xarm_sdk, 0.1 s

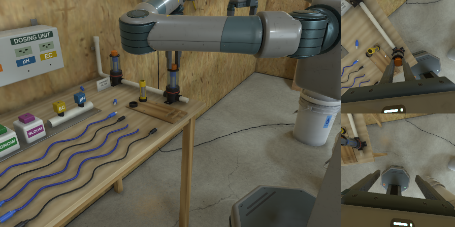R 442 13 1037, 0 0 -100, 0 -100 0, 128. L 537 294 941, 0 0 -100, -19 -98 0, 27. Base. Camera -275 974 1294, 68 -56 -48, -63 -78 1
right.set_servo_cartesian([441.9, 12.7, 1036.7, 179.9, 0.1, 0.0])
right.set_gripper_position(850)
left.set_servo_cartesian([536.8, 294.2, 941.2, -179.9, 0.1, -10.8])
left.set_gripper_position(180)
base.move(0.0, 0.0, 0.0)

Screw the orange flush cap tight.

right.set_servo_cartesian([442.0, 12.7, 1036.7, 179.9, 0.0, 0.0])
left.set_servo_cartesian([537.5, 293.7, 941.0, -179.9, 0.1, -21.3])
left.set_gripper_position(126)
